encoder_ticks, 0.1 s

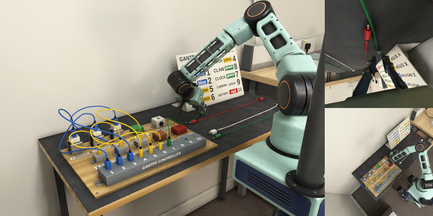R joints 36 61 56 115 -110 88 -37, 555 -138 50, 33 -71 -62, 91 42 0, 21. Torso joints 308. Base. Camera -309 676 514, 76 -53 -37, -58 -82 -1
2455,2736,2681,3353,799,3047,1631,21,308,0,0,2048

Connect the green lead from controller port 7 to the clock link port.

2452,2740,2674,3350,792,3045,1630,21,308,0,0,2048
